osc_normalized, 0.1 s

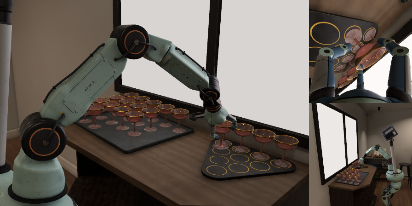R 656 -143 118, 56 14 -82, 79 19 58, 78, tips 0 -32 147, 47 26 148, -48 27 148. Base. Camera -383 -818 581, 67 69 -28, 72 -70 2

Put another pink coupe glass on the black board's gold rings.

[0.008, 0.002, -0.019, 0.000, 0.000, 0.000, 0.10, 0.000, 0.000, 0.000, 0.000, 0.000, 0.000, 0.000, 0.000, 0.000, 0.000, 0.000, 0.000]
